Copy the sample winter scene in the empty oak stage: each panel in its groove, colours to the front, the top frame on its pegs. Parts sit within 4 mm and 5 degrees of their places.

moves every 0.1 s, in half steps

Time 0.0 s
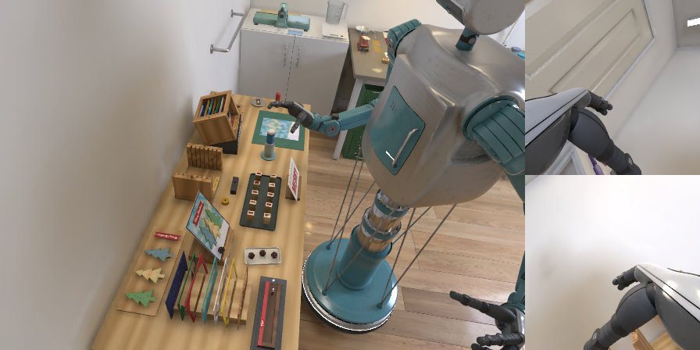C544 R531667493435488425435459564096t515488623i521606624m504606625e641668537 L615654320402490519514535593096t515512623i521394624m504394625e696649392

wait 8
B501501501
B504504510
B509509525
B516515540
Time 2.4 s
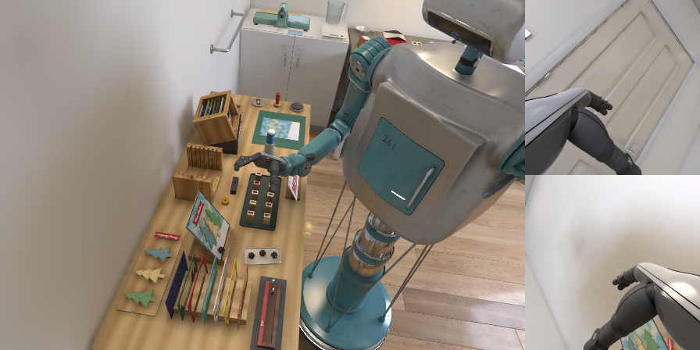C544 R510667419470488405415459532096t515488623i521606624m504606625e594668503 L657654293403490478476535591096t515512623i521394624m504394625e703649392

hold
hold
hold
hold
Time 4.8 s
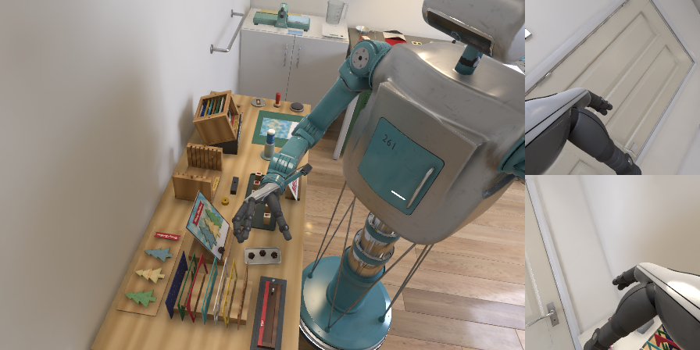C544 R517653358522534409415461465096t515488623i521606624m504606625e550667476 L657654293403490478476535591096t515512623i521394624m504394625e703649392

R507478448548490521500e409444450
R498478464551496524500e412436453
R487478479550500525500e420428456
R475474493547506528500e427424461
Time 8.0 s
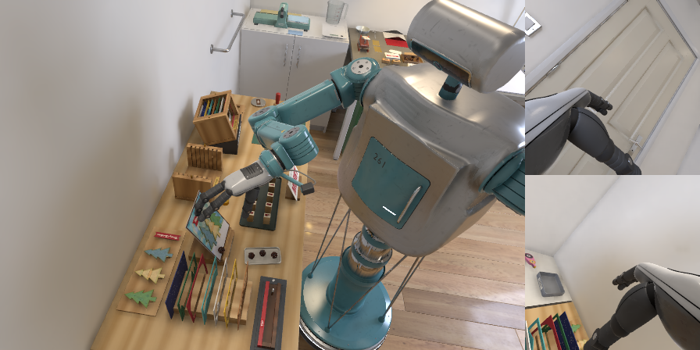C544 R493647367462590479421456457096t515488623i521606624m504606625e516647452 L657672293403490478476535591096t515512623i521394624m504394625e706658388

R500544500e503562489 L500544500501500499500e500530494
R500544500e503562489 L500544500e500530494
R500540500e502560487 L500540500e500530494
R500544500e502562487 L500542500e499532493
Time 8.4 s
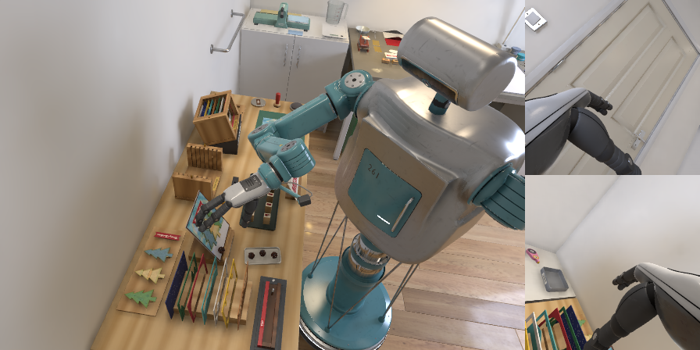C544 R493656367462590479421456457096t515488623i521606624m504606625e516660449 L657681293403491478476534591096t515512623i521394624m504394625e706664387

R500544500e502562487 L500544500e499532493
R500544500e504564486 L499546499e498532491
R501542499e505564485 L500544500e498532491
R500544500e505564485 L500542500e498530491
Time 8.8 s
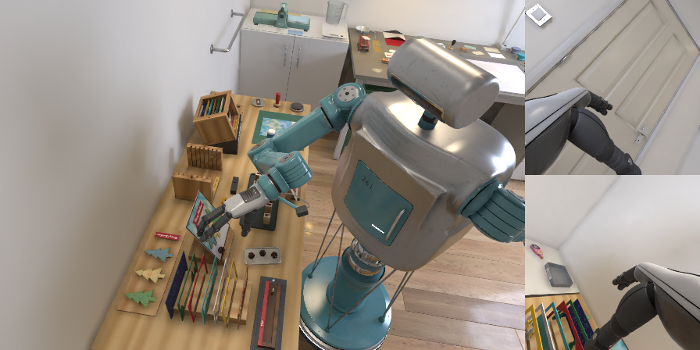C544 R493665367462590479421456457096t515488623i521606624m504606625e517674447 L657690293403491478476534591096t515512623i521394624m504394625e706671385

R500542500e507564483 L500542500e498528491
R500538500e510564481 L500540500e498526491
R501530501e508558476 L501532501499500501500e499522493
R501520501e511548477 L500520500e502514493
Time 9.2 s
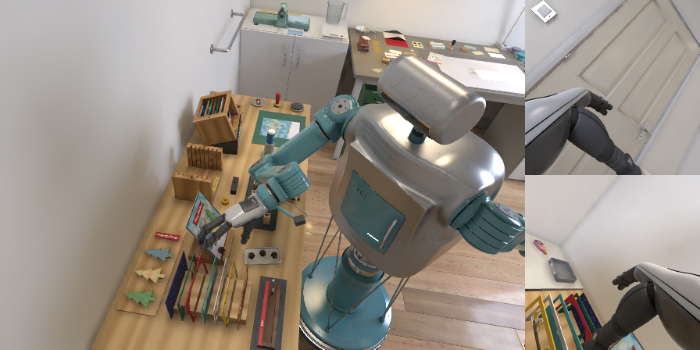C544 R493673367462590479421456457096t515488623i521606624m504606625e519687443 L657698293403491478476534591096t515512623i521394624m504394625e705677384

R501506501e514530482 L500508500e503502495
hold
hold
hold
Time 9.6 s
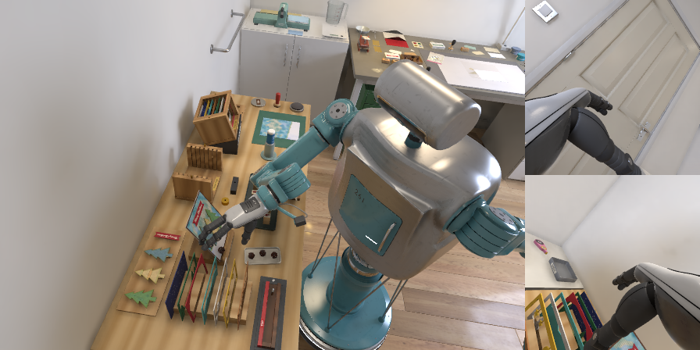C544 R493674368461590479421456457096t515488623i521606624m504606625e520691440 L657699293403490478476535591096t515512623i521394624m504394625e706677383

hold
hold
hold
hold
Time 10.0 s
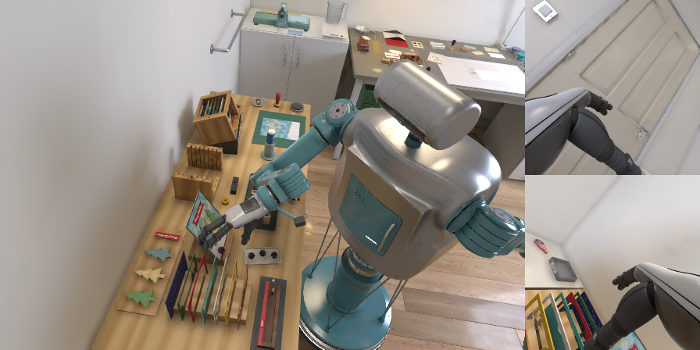C544 R493674367461590479421456458096t515488623i521606624m504606625e520691440 L657699293403490478476535591096t515512623i521394624m504394625e706677383

hold
hold
hold
hold
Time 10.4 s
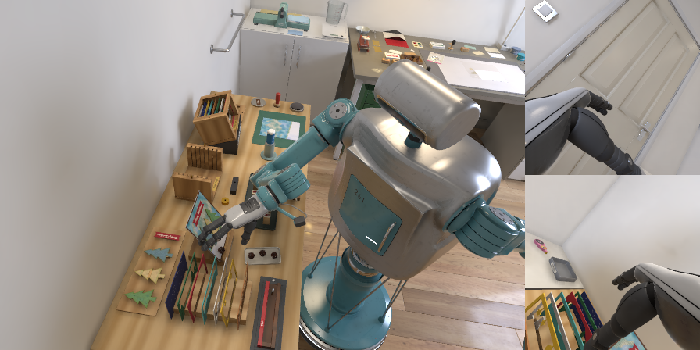C544 R493674367461590479421456458096t515488623i521606624m504606625e520691440 L657699293403490478476535591096t515512623i521394624m504394625e706677383

hold
hold
hold
hold
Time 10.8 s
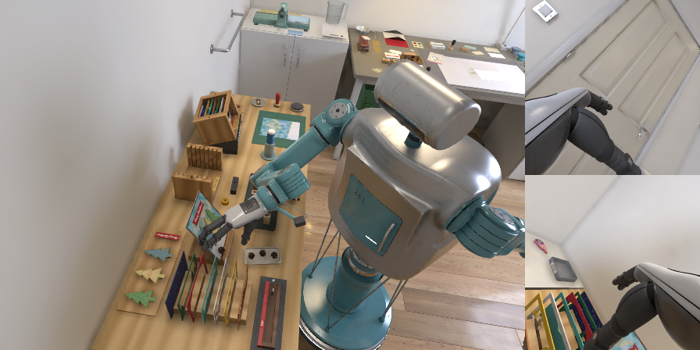C544 R493674367461590479421456458096t515488623i521606624m504606625e520691440 L657699293403490478476535591096t515512623i521394624m504394625e706677383

hold
hold
hold
hold
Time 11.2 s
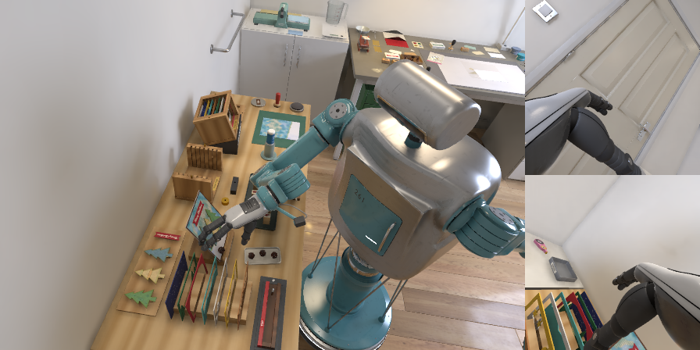C544 R493674367461590479421456458096t515488623i521606624m504606625e520691441 L657699293403490478476535591096t515512623i521394624m504394625e706677383

hold
hold
hold
hold
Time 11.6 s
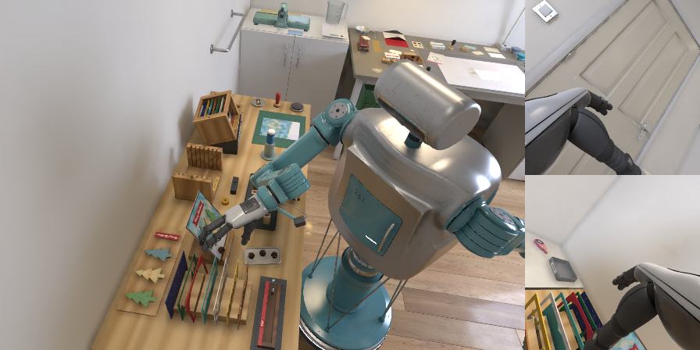C544 R493674367461590479421456458096t515488623i521606624m504606625e520691441 L657699293403490478476535591096t515512623i521394624m504394625e706677383

hold
hold
hold
hold
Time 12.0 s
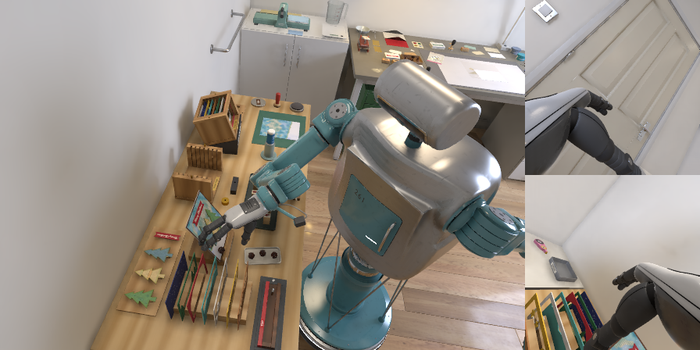C544 R493674367461590479421456458096t515488623i521606624m504606625e520691441 L657699293403490478476535591096t515512623i521394624m504394625e706677383

hold
hold
hold
hold
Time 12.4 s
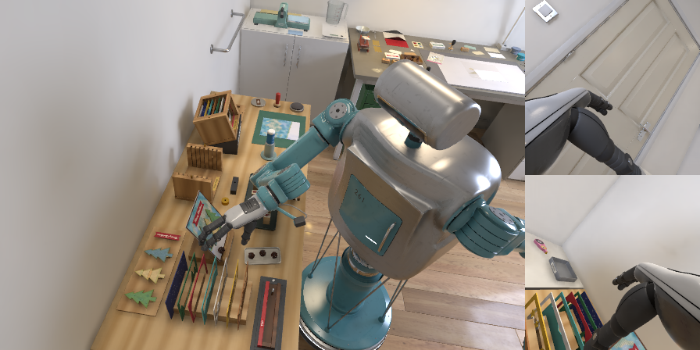C544 R493674367461590479421456458096t515488623i521606624m504606625e520691441 L657699293403490478476535591096t515512623i521394624m504394625e706677383

hold
hold
hold
hold
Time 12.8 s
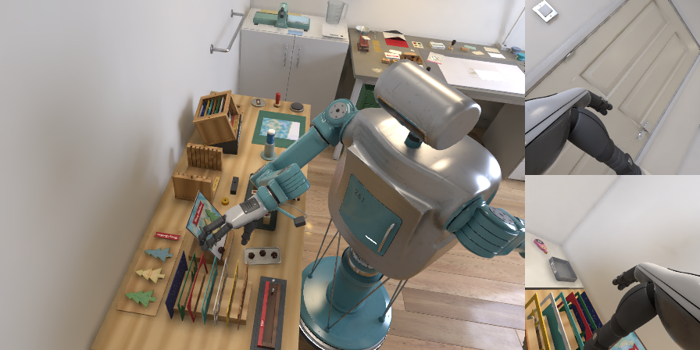C544 R493674367461590479421456458096t515488623i521606624m504606625e520691441 L657699293403490478476535591096t515512623i521394624m504394625e706677383

hold
hold
hold
hold
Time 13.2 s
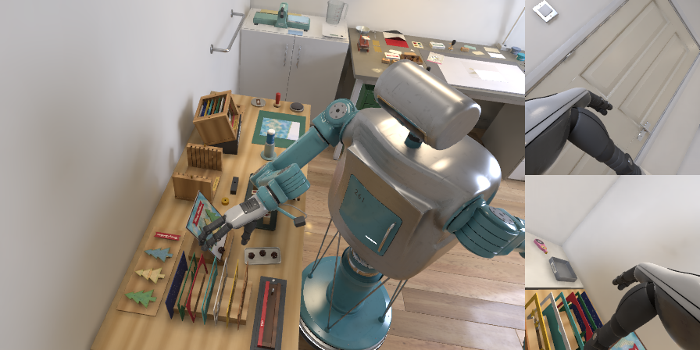C544 R493674367461590479421456458096t515488623i521606624m504606625e520691441 L657699293403490478476535591096t515512623i521394624m504394625e706677383

hold
hold
Re484486509
Re459462523
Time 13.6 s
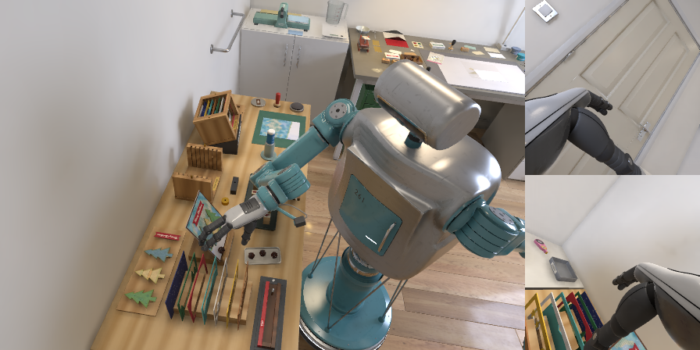C544 R493674367461590479421456458096t515488623i521606624m504606625e519690441 L657699293403490478476535591096t515512623i521394624m504394625e706677383

R499498499e444442534
Re446434535
R500500500e452430533
Re456426529
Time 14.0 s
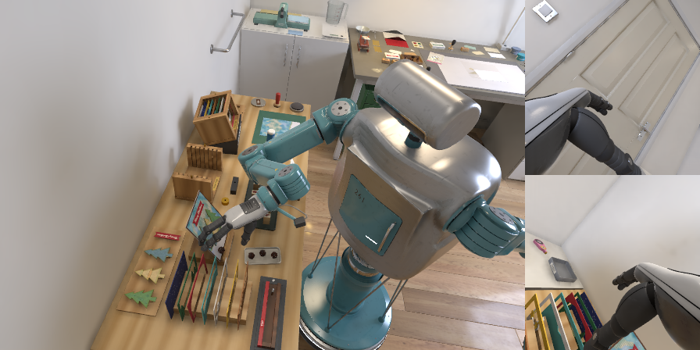C544 R493674367461590480421456458096t515488623i521606624m504606625e508677448 L657699293403490478476535591096t515512623i521394624m504394625e706677383

Re462422526
Re468420524
Re479438516
hold
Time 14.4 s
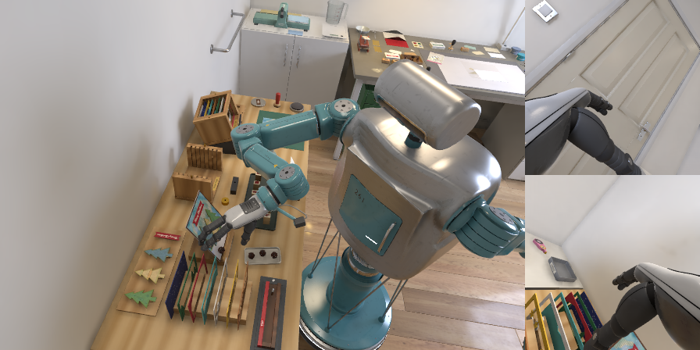C544 R493674367461590479421456458096t515488623i521606624m504606625e502661452 L657699293403490478476535591096t515512623i521394624m504394625e706677383

hold
hold
hold
hold
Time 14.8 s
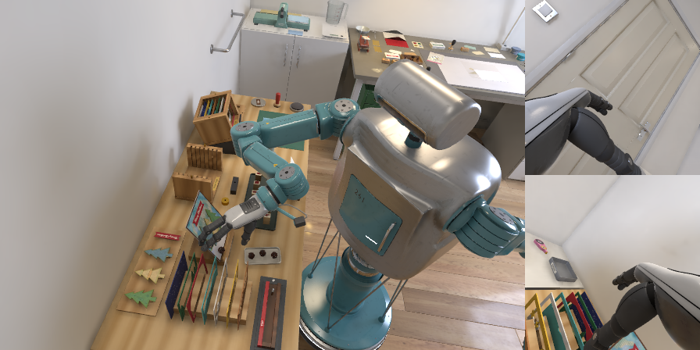C544 R493674367461590479421456458096t515488623i521606624m504606625e502661453 L657699293403490478476535591096t515512623i521394624m504394625e706677383

hold
hold
hold
R487506498500506497500t500505501i500495501m500495500
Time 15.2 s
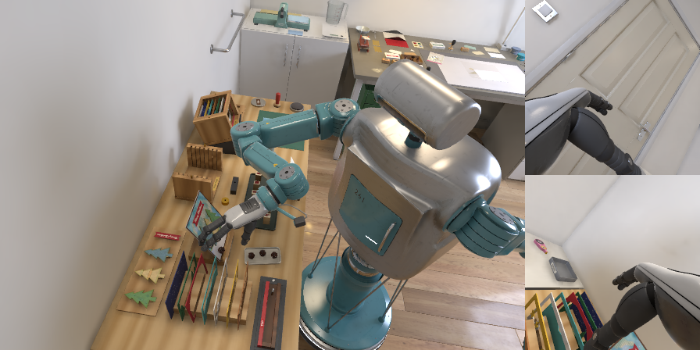C544 R493674367461590479421456458096t515488623i521606624m504606625e502661453 L657699293403490478476535591096t515512623i521394624m504394625e706677383

R475510493502514493500t500510501i500490501m500489500
R467514490502518490500t500511501i500488501m500488500
R464514490502520490500t500513500i500488500m500488500
R462514491502520490500t500512500i500489500m500488500
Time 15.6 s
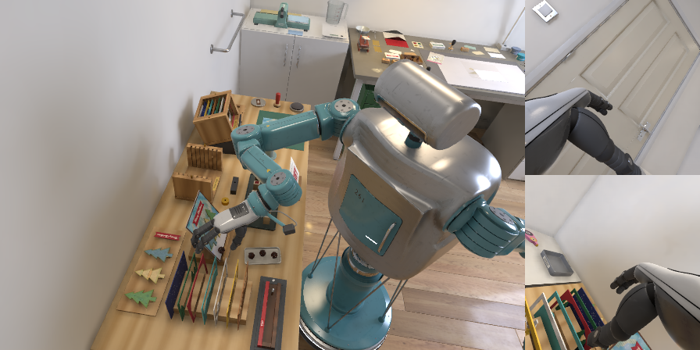C544 R487677366465593485414462467078t515500624i521592626m504594625e503661449 L657699293403490478476535591096t515512623i521394624m504394625e706677383

R464514490502520490500t500512500i500489500m500488500
R462514491502520490500t500513500i500489500m500488500
R462514491502520490500t500512500i500488500m500488500e506492476
R462514491501520489500t500510500i500488500m500488500e506490476
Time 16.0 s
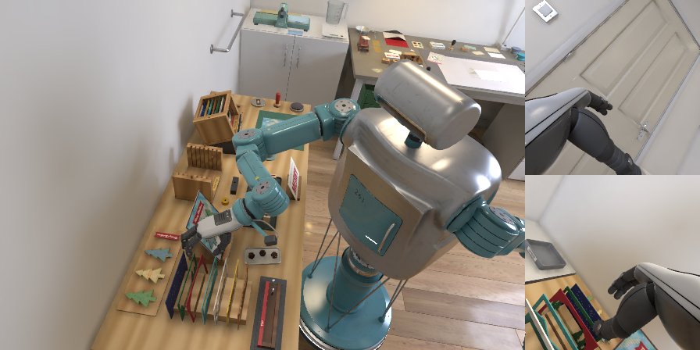C544 R479680364471595491407470480048t515515624i521578626m504579625e504661443 L657699293403490478476535591096t515512623i521394624m504394625e706677383

R462514488502520490500t500509500i500487500m500488500
R462514488502518490500t500509500i500487500m500488500
R462516491500520492500t500510500i500494500m500495500
R462516491500520492500t500509500i500495500m500495500
